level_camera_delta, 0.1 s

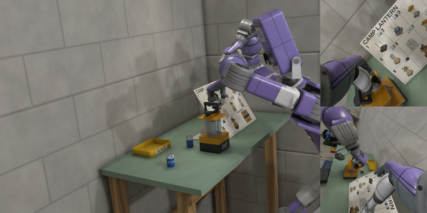R 340 292 1888, 0 100 0, -95 0 -32, 96, tips 15 -12 123, 21 106 124, 4 106 125, -13 107 122. L 224 443 1745, -11 99 -13, 74 -1 -67, 9, tips 15 -30 124, 16 -65 126, 6 -43 70, -10 -40 62. Base. Camera 643, -2 23 97, 99 11 0

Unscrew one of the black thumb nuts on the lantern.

R500500500t500500500 L499498500500448501491t502487497i502514496m500500497r500500497 B500500500
